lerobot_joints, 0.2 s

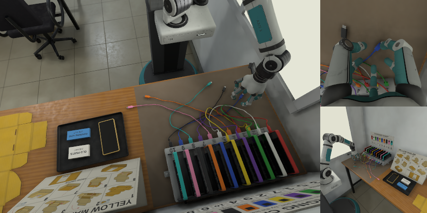R joints -27 30 96 -8 52 11, 579 231 855, 7 -9 -99, 94 35 4, 61, tips 0 -39 147, 37 -12 146, 23 31 146, -22 31 146, -37 -12 146. Torso joints 564. Base. Camera 866 -228 1599, -39 5 -92, 18 98 -2
{"j1.pos": -26.8, "j2.pos": 30.3, "j3.pos": 96.4, "j4.pos": -8.3, "j5.pos": 52.0, "j6.pos": 11.4, "grip.pos": 39, "thumb_x.pos": 0.0, "thumb_y.pos": -39.1, "thumb_z.pos": 146.6, "index_x.pos": 36.9, "index_y.pos": -12.0, "index_z.pos": 146.4, "middle_x.pos": 22.7, "middle_y.pos": 31.3, "middle_z.pos": 146.4, "ring_x.pos": -22.5, "ring_y.pos": 31.1, "ring_z.pos": 146.5, "little_x.pos": -36.7, "little_y.pos": -12.2, "little_z.pos": 146.3, "t1.pos": 564.3, "forward.pos": 0.0, "left.pos": 0.0, "turn_left.pos": 0.0}

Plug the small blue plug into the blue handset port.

{"j1.pos": -26.7, "j2.pos": 31.0, "j3.pos": 96.9, "j4.pos": -8.4, "j5.pos": 50.7, "j6.pos": 10.7, "grip.pos": 39, "thumb_x.pos": 0.0, "thumb_y.pos": -39.3, "thumb_z.pos": 146.6, "index_x.pos": 37.2, "index_y.pos": -11.4, "index_z.pos": 147.0, "middle_x.pos": 22.7, "middle_y.pos": 31.4, "middle_z.pos": 146.3, "ring_x.pos": -22.5, "ring_y.pos": 31.3, "ring_z.pos": 146.4, "little_x.pos": -36.3, "little_y.pos": -11.5, "little_z.pos": 146.2, "t1.pos": 564.3, "forward.pos": 0.0, "left.pos": 0.2, "turn_left.pos": 0.0}
